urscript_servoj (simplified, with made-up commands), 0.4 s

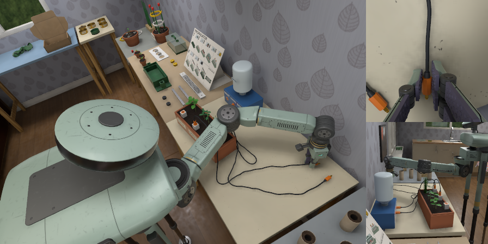R joints -31 101 95 77 78 87 161, 824 -78 19, 0 0 -100, 44 90 0, 13. Torso joints 592. Base. Camera 225 -457 1001, 14 69 -71, 90 -39 -20
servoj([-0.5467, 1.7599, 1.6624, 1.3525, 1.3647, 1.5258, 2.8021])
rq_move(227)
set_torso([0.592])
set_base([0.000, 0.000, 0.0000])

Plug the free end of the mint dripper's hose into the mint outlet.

servoj([-0.5465, 1.7854, 1.6415, 1.3439, 1.3447, 1.5530, 2.8068])
rq_move(254)
